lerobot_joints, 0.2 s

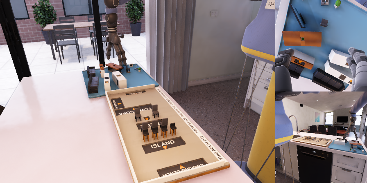R joints 110 59 -127 88 -70 11 6, 774 -587 121, -1 1 -100, -37 93 2, 152, tips 0 -89 177, 15 88 178, -15 88 178. Torso joints 845. Base. Camera 992 678 515, -25 -86 -45, -96 29 -3
{"j1.pos": 109.6, "j2.pos": 58.5, "j3.pos": -126.8, "j4.pos": 87.6, "j5.pos": -70.3, "j6.pos": 11.4, "j7.pos": 5.9, "grip.pos": 100, "thumb_x.pos": 0.0, "thumb_y.pos": -89.3, "thumb_z.pos": 176.8, "index_x.pos": 15.2, "index_y.pos": 87.9, "index_z.pos": 177.9, "middle_x.pos": -15.2, "middle_y.pos": 87.7, "middle_z.pos": 177.8, "t1.pos": 845.0, "forward.pos": 0.0, "left.pos": 0.0, "turn_left.pos": 0.0}

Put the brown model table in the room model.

{"j1.pos": 109.2, "j2.pos": 59.8, "j3.pos": -128.5, "j4.pos": 83.8, "j5.pos": -69.3, "j6.pos": 11.6, "j7.pos": -0.3, "grip.pos": 100, "thumb_x.pos": 0.0, "thumb_y.pos": -88.8, "thumb_z.pos": 176.1, "index_x.pos": 15.2, "index_y.pos": 88.0, "index_z.pos": 177.6, "middle_x.pos": -15.2, "middle_y.pos": 87.6, "middle_z.pos": 177.9, "t1.pos": 846.8, "forward.pos": 0.0, "left.pos": 0.0, "turn_left.pos": 0.0}
